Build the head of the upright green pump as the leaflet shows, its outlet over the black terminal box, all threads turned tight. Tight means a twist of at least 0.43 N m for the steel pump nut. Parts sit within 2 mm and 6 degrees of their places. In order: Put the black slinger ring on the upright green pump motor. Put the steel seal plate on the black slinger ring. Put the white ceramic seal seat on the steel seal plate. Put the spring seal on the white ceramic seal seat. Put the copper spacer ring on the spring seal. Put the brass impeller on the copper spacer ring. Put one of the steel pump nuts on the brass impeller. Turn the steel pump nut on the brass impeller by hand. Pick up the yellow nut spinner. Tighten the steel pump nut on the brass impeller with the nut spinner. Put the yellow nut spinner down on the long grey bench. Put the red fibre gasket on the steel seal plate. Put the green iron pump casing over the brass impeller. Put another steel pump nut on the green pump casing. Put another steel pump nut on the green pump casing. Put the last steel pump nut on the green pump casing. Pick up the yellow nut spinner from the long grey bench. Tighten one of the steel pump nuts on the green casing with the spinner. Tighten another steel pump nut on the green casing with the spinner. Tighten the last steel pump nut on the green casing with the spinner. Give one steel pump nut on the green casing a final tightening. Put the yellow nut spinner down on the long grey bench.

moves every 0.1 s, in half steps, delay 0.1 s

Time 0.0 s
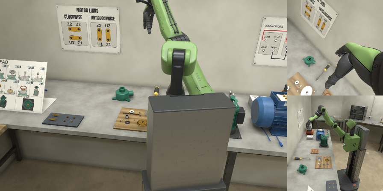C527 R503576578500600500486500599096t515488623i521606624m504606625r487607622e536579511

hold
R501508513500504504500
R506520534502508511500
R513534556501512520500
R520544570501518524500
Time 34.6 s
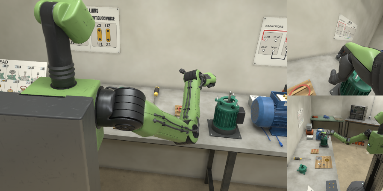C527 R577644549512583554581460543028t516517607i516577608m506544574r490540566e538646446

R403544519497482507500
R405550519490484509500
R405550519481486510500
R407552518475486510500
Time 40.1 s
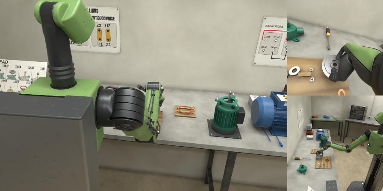C527 R514681559481597514555499584019t517523607i517569608m506545562r490543556e502654460

R549452484501506492500
R555450480501508492500
R561446474502508490500
R565442471502508488500
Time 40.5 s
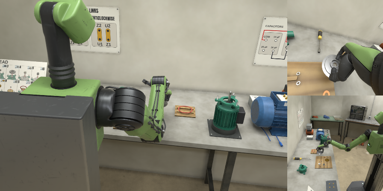C527 R524673556487598515559495581019t517523607i517568608m506545562r490543556e507653460

R569438466502510488500
R568434462501510487500
R562438462501508487500
R550446465502508488500
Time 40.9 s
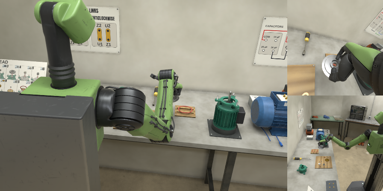C527 R538660549497598517563489577019t517523607i517568608m506545562r490543556e516652457

R529468479
R512486492
hold
hold
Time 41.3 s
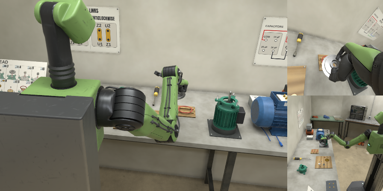C527 R544655545501598518565485575019t517523607i517568608m506545562r490543556e521650456

B500500498
B500500489
B500500473
R501498498500500500500 B500500461
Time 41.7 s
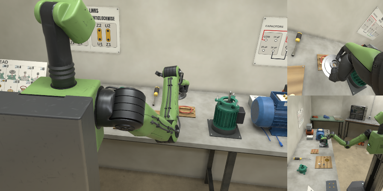C527 R547655544502598518566485573019t518523607i518568608m506545562r490543556e521650455

R501498496 B500500462
B500500477
hold
R494496504
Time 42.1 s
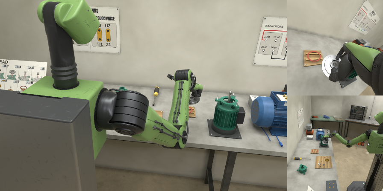C527 R561655533503598518573485567019t518523607i517568608m506545562r490543556e528650447

hold
hold
hold
hold
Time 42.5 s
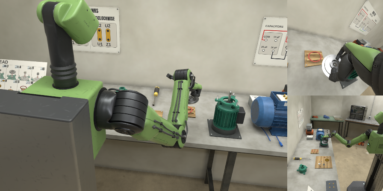C527 R560655534503598518572485568019t518523607i517568608m506545562r490543556e527650447

Rt502516493i502485493
hold
hold
R525484497499508502500
